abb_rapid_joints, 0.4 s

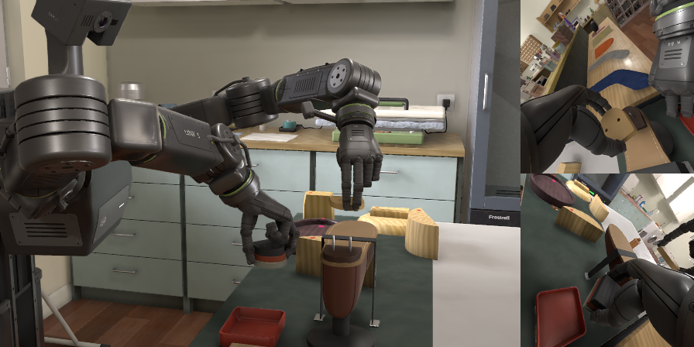R joints -46 122 51 138 74 -48 53, 416 -142 1004, 2 0 -100, 84 54 2, 46, tips 13 11 105, 21 70 105, 5 70 105, -8 34 48, -18 34 43. L joints 105 1 -89 55 123 -68 -34, 544 -136 1095, -2 -1 -100, -4 100 -1, 50, tips 13 -6 105, 19 -69 105, 5 -68 106, -8 -36 47, -18 -35 43. Torso joints 679. Base. Camera 462 -1117 1329, -6 98 -19, 100 6 0
T_ROB_R: MoveAbsJ [-46.2,121.5,51.2,138.2,73.8,-47.5,52.9], vmax, fine, tool0;
T_ROB_R: g_MoveTo 46.5;
T_ROB_R: Set_thumb [12.8,10.7,104.6];
T_ROB_R: Set_index [20.5,69.7,105.3];
T_ROB_R: Set_middle [5.0,69.8,105.0];
T_ROB_R: Set_ring [-8.2,34.1,48.0];
T_ROB_R: Set_little [-18.2,34.1,43.5];
T_ROB_L: MoveAbsJ [105.0,0.5,-88.8,54.9,122.7,-68.3,-34.3], vmax, fine, tool0;
T_ROB_L: g_MoveTo 49.6;
T_ROB_L: Set_thumb [12.9,-6.2,104.6];
T_ROB_L: Set_index [19.5,-68.9,105.2];
T_ROB_L: Set_middle [4.9,-67.9,105.6];
T_ROB_L: Set_ring [-8.2,-35.6,47.4];
T_ROB_L: Set_little [-18.5,-35.5,42.6];
Set_torso [678.6];
Set_base [0.0,0.0,0.0];

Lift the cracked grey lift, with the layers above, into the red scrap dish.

T_ROB_R: MoveAbsJ [-51.2,120.5,41.4,140.1,66.5,-33.9,38.8], vmax, fine, tool0;
T_ROB_R: g_MoveTo 31.8;
T_ROB_R: Set_thumb [17.6,56.2,85.5];
T_ROB_R: Set_index [18.1,44.1,99.4];
T_ROB_R: Set_middle [4.5,45.2,97.0];
T_ROB_R: Set_ring [-8.2,34.2,47.8];
T_ROB_R: Set_little [-17.9,34.2,43.4];
T_ROB_L: MoveAbsJ [101.1,-7.5,-89.5,44.1,128.3,-72.4,-51.2], vmax, fine, tool0;
T_ROB_L: g_MoveTo 35.1;
T_ROB_L: Set_thumb [14.5,-29.2,101.5];
T_ROB_L: Set_index [17.9,-56.8,103.4];
T_ROB_L: Set_middle [4.9,-56.9,103.4];
T_ROB_L: Set_ring [-8.3,-34.8,47.9];
T_ROB_L: Set_little [-18.2,-35.5,42.6];
Set_base [-0.1,0.2,0.0];
